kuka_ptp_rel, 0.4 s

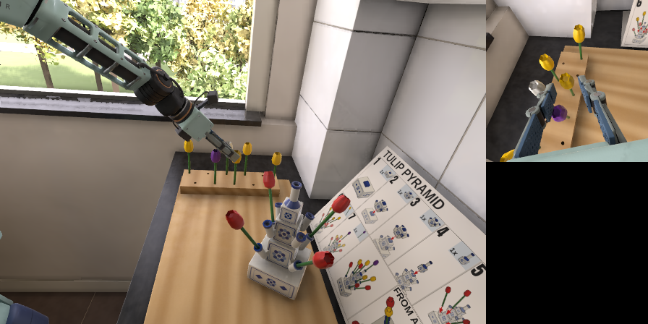R joints -19 25 4 103 -53 14 -119, 671 201 1089, 69 9 -71, 13 -99 0, 44. Torso joints 389. Base. Camera 447 -464 1468, 33 80 -51, 94 -34 8

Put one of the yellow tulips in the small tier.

PTP_REL {A1 -2.12, A2 4.71, A3 -3.23, A4 -3.25, A5 -2.59, A6 -1.99, A7 2.97}
